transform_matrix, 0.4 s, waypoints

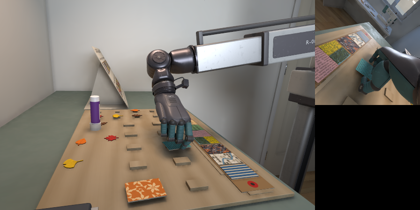R 661 -25 876, 0 1 -100, -1 100 1, 29, tips 16 15 107, 16 81 107, 6 36 87, -9 31 78, -19 32 70. Base. Camera 880 365 1100, -37 -89 -26, -93 36 5
matrix: -1.000 -0.013 -0.005 0.661 -0.013 1.000 0.009 -0.025 0.004 0.009 -1.000 0.876; gripper: 0.029; thumb: 0.016 0.015 0.107; index: 0.016 0.081 0.107; middle: 0.006 0.036 0.087; ring: -0.009 0.031 0.078; little: -0.019 0.032 0.070
base: 0.000 0.000 0.000

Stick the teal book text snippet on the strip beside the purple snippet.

matrix: -1.000 -0.026 -0.008 0.663 -0.026 1.000 0.000 -0.026 0.007 0.000 -1.000 0.871; thumb: 0.015 0.015 0.108; middle: 0.006 0.037 0.086; little: -0.018 0.033 0.069
